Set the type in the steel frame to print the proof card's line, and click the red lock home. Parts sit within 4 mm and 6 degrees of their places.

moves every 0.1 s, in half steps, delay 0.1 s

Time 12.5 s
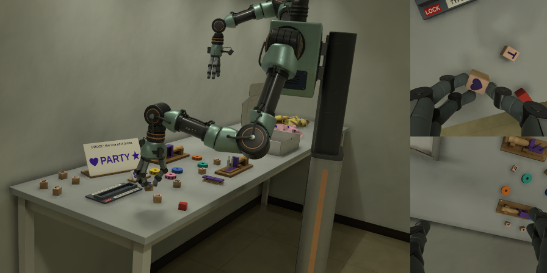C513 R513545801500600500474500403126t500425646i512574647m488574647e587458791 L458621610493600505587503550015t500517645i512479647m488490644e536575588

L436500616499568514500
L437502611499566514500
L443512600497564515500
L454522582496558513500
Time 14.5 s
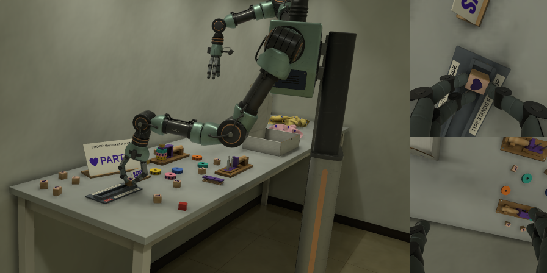C513 R513545801500600500474500403126t500425646i512574647m488574647e588458791 L439633645481597512596521479015t500517645i512479647m488490644e526574617

L498506509486500478500t500494498i500514495m500501500
L498502509488500480500
L501498504494500489500
hold
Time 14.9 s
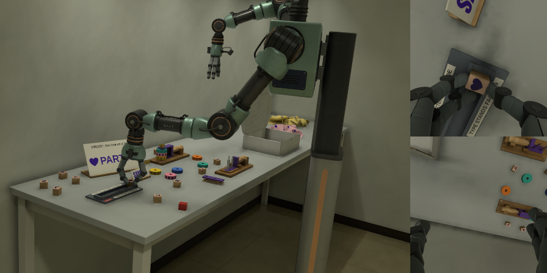C513 R513545802500600500474500403126t500425646i512574647m488574647e588458791 L439635646496600504597504478015t500517645i512480647m488490644e517568622

L502496498
hold
Lt500494499i500510497
R502498498 L500500500t500498499i500503499
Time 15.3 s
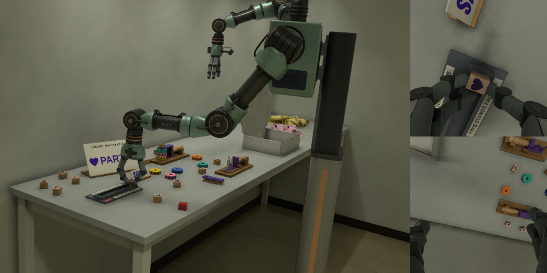C513 R514545801500600500474500403126t500425646i512574647m488574647e588458791 L439635646496600503597504478015t500518645i512480647m488490644e517568622

Lt500501500i500499500m500499500
L502500498t500502500i500498500m500497500
L502498498t500503500i500497500m500496500
L502494498t500504500i500496500m500495500
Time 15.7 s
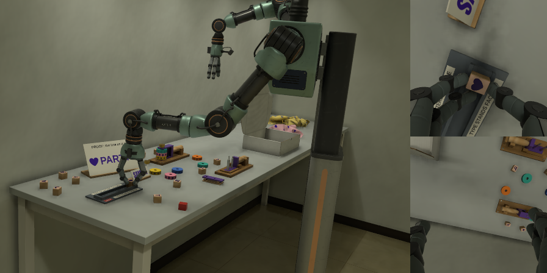C513 R513545801500600500474500403126t500425646i512574647m488574647e588458791 L439635647497600503597504478019t500520645i512478647m488489644e517568622

L502488498t500508500i500493500m500487502
L502478500500496500500i500496500m500487502
L505466503500490498500
L508442513499476496500
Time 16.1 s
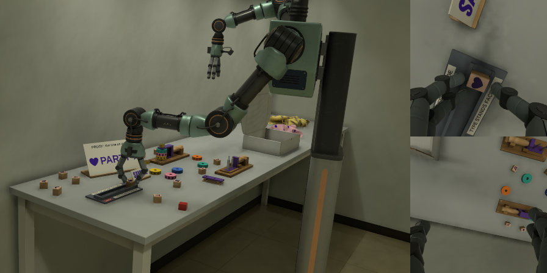C513 R513545801500600500474500403126t500425646i512574647m488574647e588458791 L439632647496600503598504480035t500527645i512473647m488477646e518568623

L512426518497462496500m500497500
L514442522497458496500
L514468522497458496500
L511490514497470496500
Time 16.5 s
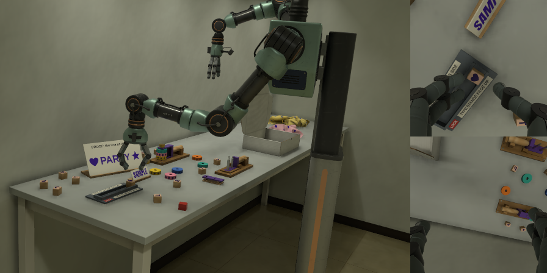C513 R514545801500600500474500403126t500425646i512574647m488574647e588458791 L441620651499600501600501506038t500528645i512473647m488473646e518568627

L506500509500482498500
hold
L502500498500498500500
hold
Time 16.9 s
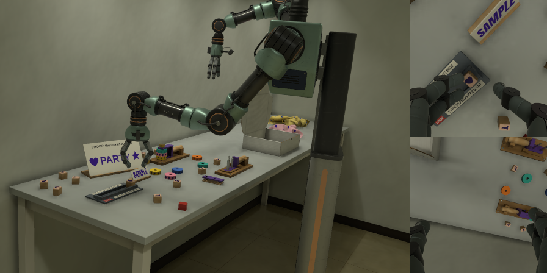C513 R513545801500600500474500403126t500425646i512574647m488574647e588458791 L442620653500600500598500518038t500528645i512473647m488473646e518567628

hold
hold
B499501496
B498503489
B497505480
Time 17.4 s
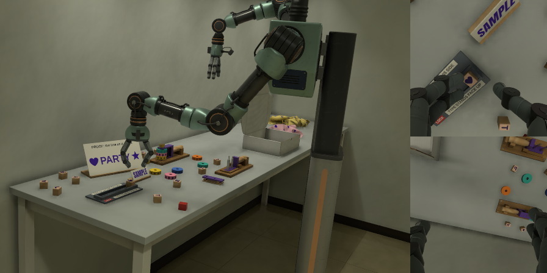C513 R515545802500600500473500404126t500425646i512574647m488574647e590458790 L442620654500600500598500517038t500528645i512473647m488473646e518567629

B496507472
B494508465
B493510456
B492512449
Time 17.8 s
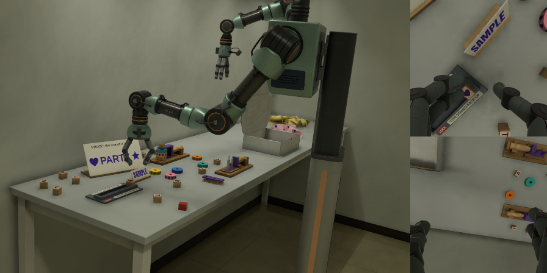C513 R528545804500600500465500406126t500425646i512574647m488574647e604458786 L443620663500600500600500509038t500528645i512473647m488473646e516567632

B492515443
B491516437
B490517433
B489518427
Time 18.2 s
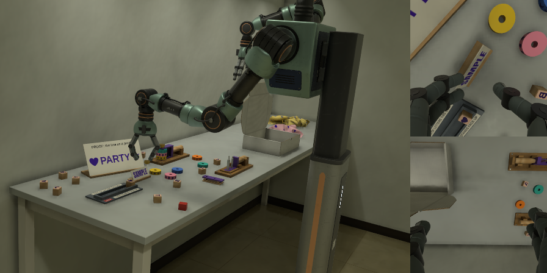C513 R556545806500600500449500414126t500425646i512574647m488574647e628458774 L448620682500600500600500491038t500528645i512473647m488473646e514567639

B489519423
B489520421
B488521416
B487521415
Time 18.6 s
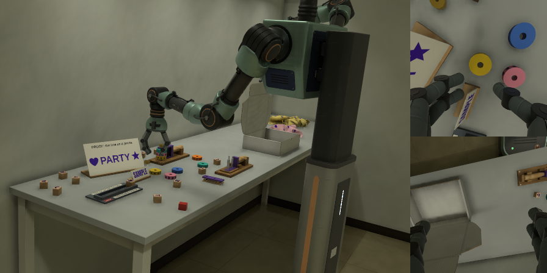C513 R593545801500600500431500428126t500425646i512574647m488574647e656458753 L459620705500600500595500469038t500528645i512473647m488473646e513567648

B488521416
B488521414
B488521417
B488520420
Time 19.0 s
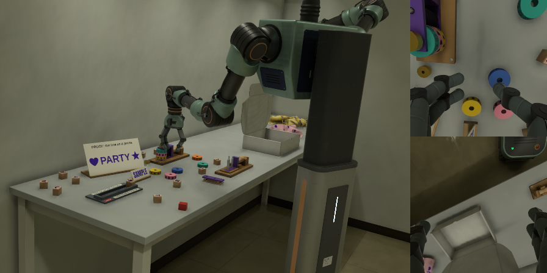C513 R630545786500600500415500447126t500425646i512574647m488574647e679458724 L476620727500600500584500446038t500528645i512473647m488473646e515567658

B488520419
B489519422
B489518427
B490517432
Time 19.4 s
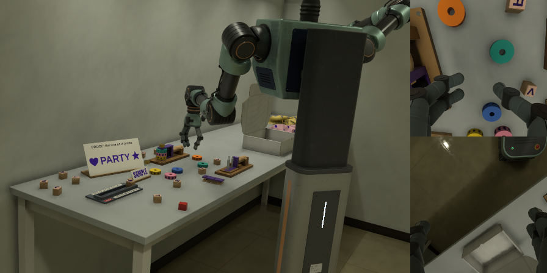C513 R660545764500600500405500469126t500425646i512574647m488574647e693458693 L497620742500600500569500428038t500528645i512473647m488473646e519567666

B491516438
B492514443
B492512450
B493510457
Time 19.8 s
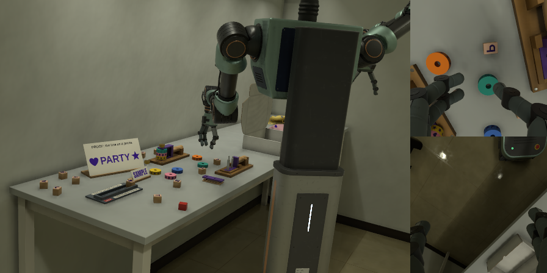C513 R679545743500600500401500486126t500425646i512574647m488574647e699458668 L515620751500600500555500417038t500528645i512473647m488473646e522567672

B495509465
B496507473
B497505481
B498502489
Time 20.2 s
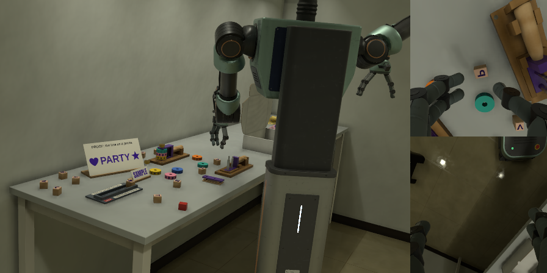C513 R688545730500600500400500496126t500425646i512574647m488574647e700458656 L525620754500600500547500412038t500528645i512473647m488473646e524567674

hold
hold
hold
hold
